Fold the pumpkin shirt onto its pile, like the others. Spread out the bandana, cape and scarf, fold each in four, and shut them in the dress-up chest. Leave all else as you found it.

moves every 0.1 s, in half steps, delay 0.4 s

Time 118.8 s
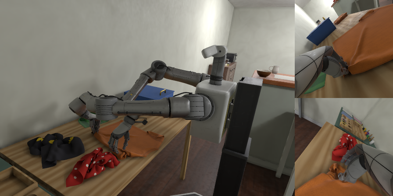C518 R472646479500600500425500434035t514525634i525576636m506577635r489577631e520550563 L423653537501600502435503424000t517457635i526444636m503446635r488449632e458578456

R503504500 Lt507454474
R503508500 Lt507454474
R503512500 Lt507454474
R501512501 Lt507454474
R503512500 Lt507454474
R503510500499500501500 Lt507454474
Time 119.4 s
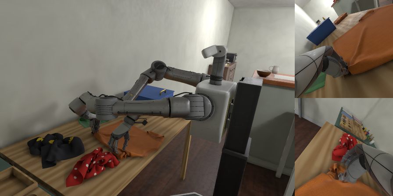C518 R471647479500600500425500434035t514525634i525576636m506577635r489577631e520550563 L423653537501600502435503424000t517457635i526444636m503446635r488449632e458578456

R503510500 Lt507454474
R501512501 Lt507454474
Lt507454474
Lt507454474
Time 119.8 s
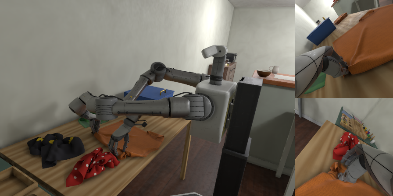C518 R471650479500600500425500434035t514525634i525576636m506577635r489577631e519552562 L423653537501600502435503424000t517457635i526444636m503446635r488449632e458578456

R504498501 Lt507454474
Lt507454474
Lt507454474
R503500500 Lt507454474
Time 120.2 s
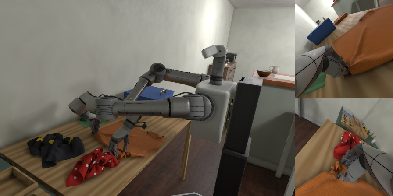C518 R471652479500600500425500434035t514525634i525576636m506577635r489577631e519554562 L423653537501600502435503424000t517457635i526444636m503446635r488449632e458578456

Lt507454474
R503502500 Lt507454474
Lt507454474
Lt507454474
R504500501 Lt507454474
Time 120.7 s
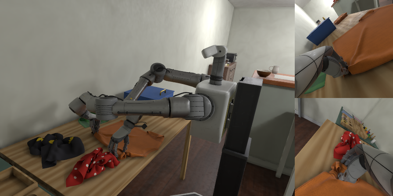C518 R471652479500600500425500434035t514525634i525576636m506577635r489577631e519554562 L423653537501600502435503424000t517457635i526444636m503446635r488449632e458578456

R504502501 Lt507454474
Lt507454474
Lt507454474
R503500500 Lt507454474
R503502500 Lt507454474
